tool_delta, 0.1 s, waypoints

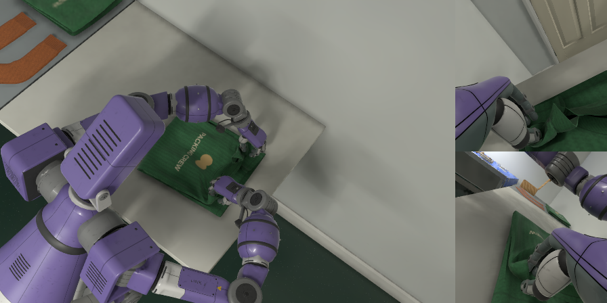R 152 1671 794, -18 97 18, -69 -26 67, 15, tips 15 32 124, 21 61 125, 4 62 125, -13 61 121. L 257 1672 970, -5 100 2, -91 -5 41, 14, tips 15 -32 124, 21 -60 125, 4 -61 125, -13 -60 122. Base. Camera 2507, 10 86 50, 99 -11 0

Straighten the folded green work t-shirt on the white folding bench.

R499497499500500499506t500496500i500504500m500504500r500504500 L500497499500500500507t500503500i500495500m500496500r500494500 B500500500
